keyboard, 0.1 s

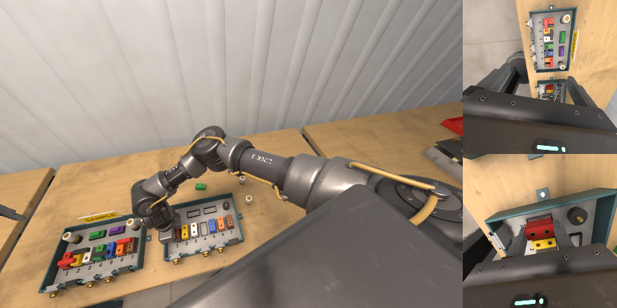R -230 708 194, 0 100 0, -23 0 97, 49. L -506 383 79, 0 100 0, 7 0 100, 110. Base. Head -28 49. Camera 756, 0 75 66, 100 0 0

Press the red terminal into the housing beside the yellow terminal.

R> f3 s1 x10
